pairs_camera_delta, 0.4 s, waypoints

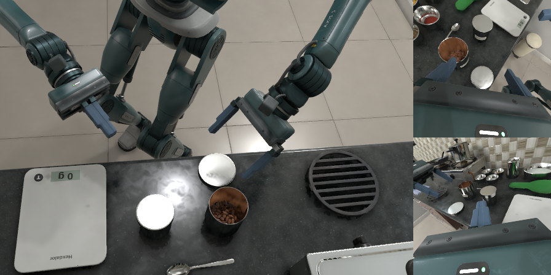R -192 -14 745, 63 77 -10, -73 54 -43, 0. L 50 25 763, -66 66 35, -53 -75 40, 110. Camera 787, 11 -52 -84

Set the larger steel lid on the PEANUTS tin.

R: position x=+0 y=+1 z=+0 rotation rx=+0.0 ry=+0.0 rz=+0.0 | L: position x=-17 y=+22 z=+69 rotation rx=+0.1 ry=+0.0 rz=+0.2 grip=-1
